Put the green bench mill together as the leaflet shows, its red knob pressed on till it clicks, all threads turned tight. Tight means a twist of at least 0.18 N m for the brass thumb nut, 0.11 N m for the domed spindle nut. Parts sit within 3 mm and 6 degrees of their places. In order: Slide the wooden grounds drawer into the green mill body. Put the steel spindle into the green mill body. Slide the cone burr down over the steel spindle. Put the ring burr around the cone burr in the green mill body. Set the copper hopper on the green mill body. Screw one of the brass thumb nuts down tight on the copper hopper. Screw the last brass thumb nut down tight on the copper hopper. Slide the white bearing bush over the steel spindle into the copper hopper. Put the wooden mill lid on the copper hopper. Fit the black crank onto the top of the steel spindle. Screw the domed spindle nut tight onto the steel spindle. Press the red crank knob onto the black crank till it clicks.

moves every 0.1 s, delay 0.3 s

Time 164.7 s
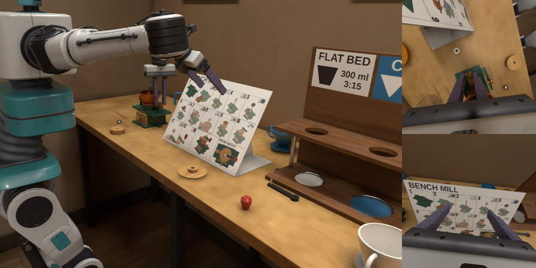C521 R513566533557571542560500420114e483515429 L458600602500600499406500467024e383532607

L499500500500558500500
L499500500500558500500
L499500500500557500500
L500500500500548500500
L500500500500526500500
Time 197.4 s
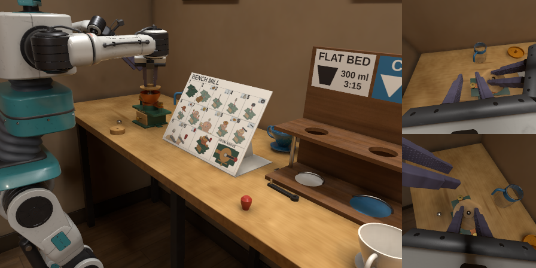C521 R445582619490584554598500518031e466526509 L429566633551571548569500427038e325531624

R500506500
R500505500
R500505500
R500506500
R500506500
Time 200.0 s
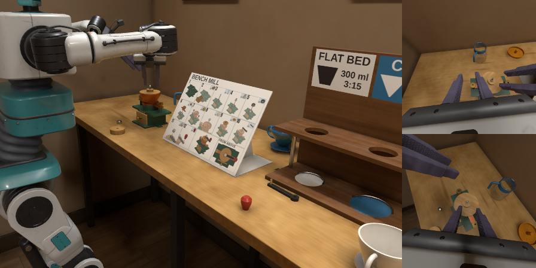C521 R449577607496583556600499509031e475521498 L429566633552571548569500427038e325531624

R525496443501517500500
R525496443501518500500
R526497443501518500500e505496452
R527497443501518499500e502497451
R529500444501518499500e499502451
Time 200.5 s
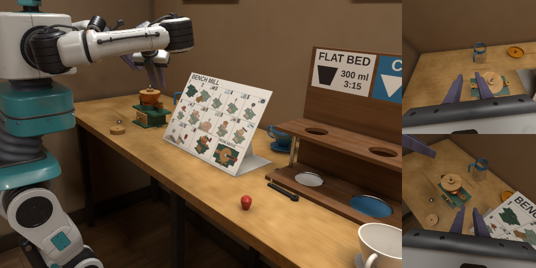C521 R462574576513581558597500477024e486517469 L429565633552571548569500427038e325531624

R532503445501518499500e496506450
R535506446501519499500e493508450
R536509448501519499500e490511452
R538512450500518499500e487512457
R541515452500518498500e485511462
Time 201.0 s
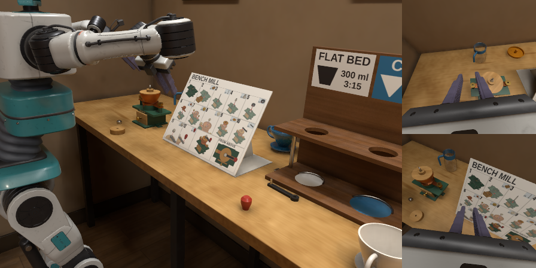C521 R477573545533578553584500446024e487518441 L429566633552571548569500427038e324531624

R542518455501519498500
R543520458501518498500
R544522460500518498500
R545524461500518498500
R545524462501517498500
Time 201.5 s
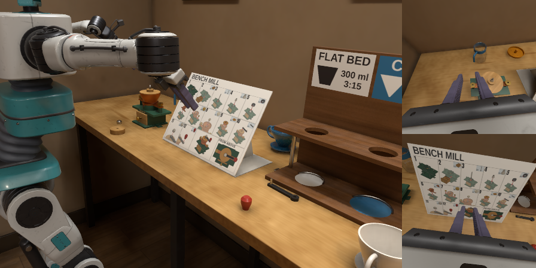C521 R498580517552576540560500420024e479524417 L429566633551571548569500427038e325531624

R544523461501517498500
R544523461500517498500e497502495
R544524462500517498500e500501500
R544523462500518498500e502502503
R542524462500517498500e504503505
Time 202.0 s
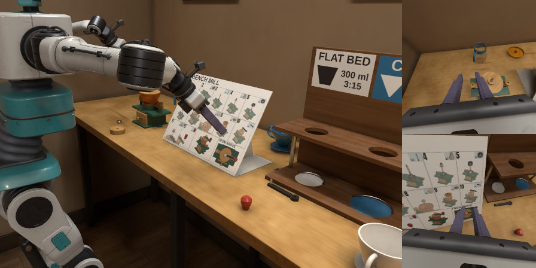C521 R523593495564574521531500405024e473529408 L429565633551571548569500427038e325531624

R537522467500514497500
R531520474500512498500
R524518485500507499500
R516517495 L500500500
R507511499
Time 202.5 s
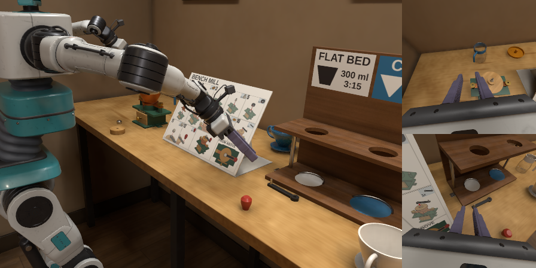C521 R547606475570571500500500400024e474531409 L429566633551571548569500427038e325531624

hold
hold
hold
hold
hold
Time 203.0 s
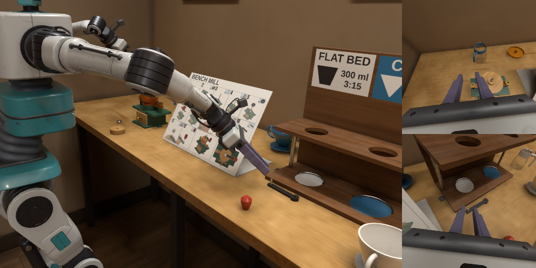C521 R554613470571571496494500400024e477533413 L429565633551571549569500427038e325531624

hold
R508506500
R515511500
R513514500
R509514500
R507513500
R505512500
R503507500
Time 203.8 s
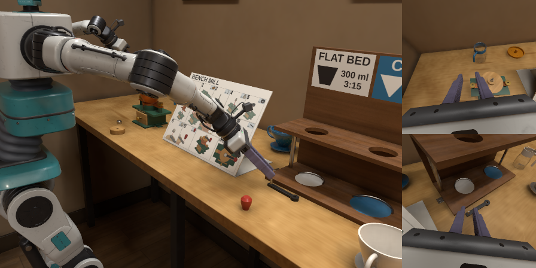C521 R559617471571571496494500400024e478534416 L429566633551571548569500427038e325531624

hold
R500500500
hold
R500500500500500500476
hold
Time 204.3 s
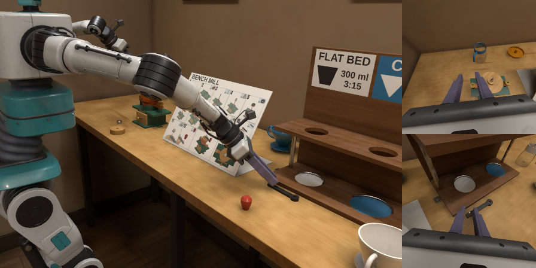C521 R561622470571571496494500400024e480536419 L429566633551571548569500427038e325531624

hold
hold
hold
hold
hold
hold
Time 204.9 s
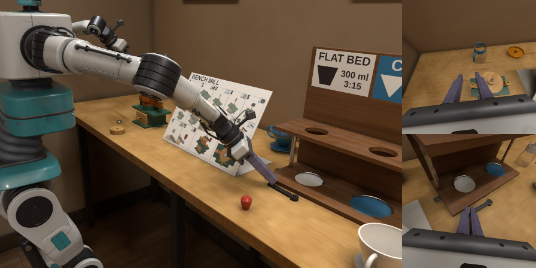C521 R561622470571571496494500400004e479536418 L429566633551571548569500427038e325531624

R499493499
R497486497
R492482493
R487481489
R486482488
R488485489
R494492494
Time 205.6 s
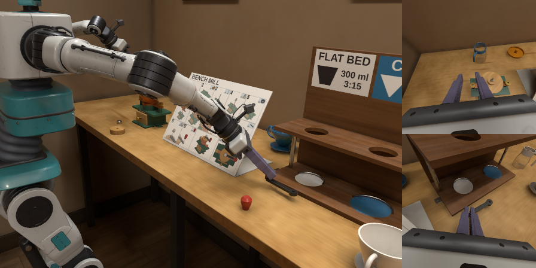C521 R558616468571571496494500400004e478534415 L429566633551571548569500427038e325531624

hold
R500500501
hold
hold
hold
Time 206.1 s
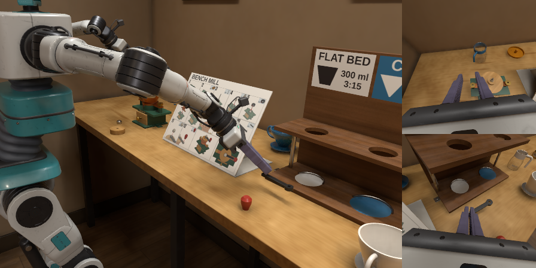C521 R554611465571571496494500400004e473532408 L429566633551571548569500427038e325531624

R500487508500499500500
R499473517500497500500
R498461524500496500500
R497454530500495500500e504490505 Le500500501
R497451532500494500500e506488508
R498450533500494500500
